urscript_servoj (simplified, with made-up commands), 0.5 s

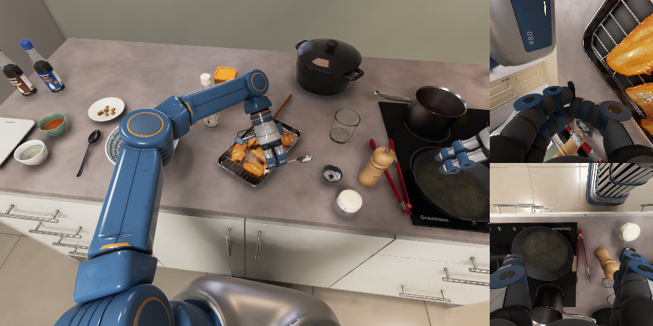R joints 38 16 22 91 -27 70 -99, 429 -405 243, 0 0 -100, 0 100 0, 115, tips 0 -72 116, 15 70 117, -15 70 117. L joints 20 81 62 62 -39 95 -120, 483 5 81, -58 -43 -69, 69 18 -70, 0, tips 0 9 107, 15 -8 112, -15 -8 112. Torso joints 219. Camera 53 13 657, 58 11 -81, 18 -98 0
right: servoj([0.6672, 0.2746, 0.3870, 1.5904, -0.4657, 1.2249, -1.7250])
right: rq_move(0)
right: set_thumb([0.000, -0.072, 0.116])
right: set_index([0.015, 0.070, 0.117])
right: set_middle([-0.015, 0.070, 0.117])
left: servoj([0.3506, 1.4179, 1.0781, 1.0835, -0.6870, 1.6519, -2.1007])
left: rq_move(255)
left: set_thumb([0.000, 0.009, 0.107])
left: set_index([0.015, -0.008, 0.112])
left: set_middle([-0.015, -0.008, 0.112])
set_torso([0.219])

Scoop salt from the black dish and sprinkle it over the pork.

right: servoj([0.6682, 0.2749, 0.3865, 1.5923, -0.4661, 1.2219, -1.7254])
left: servoj([0.5694, 1.2899, 1.0812, 1.2590, -0.7752, 1.6463, -2.1890])
left: set_thumb([0.000, 0.006, 0.104])
left: set_index([0.015, 0.000, 0.106])
left: set_middle([-0.015, 0.001, 0.105])
set_torso([0.220])
